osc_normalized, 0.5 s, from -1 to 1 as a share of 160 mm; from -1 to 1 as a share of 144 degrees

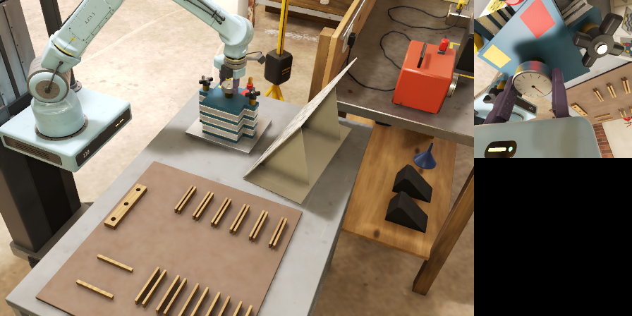R 564 235 181, 0 0 -100, 92 -40 0, 48. Base. Camera 1027 -869 962, -28 69 -66, 91 40 4

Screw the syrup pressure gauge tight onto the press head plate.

[-0.121, -0.077, -0.002, 0.001, 0.003, -0.405, -0.10, 0.000, 0.000, 0.000]
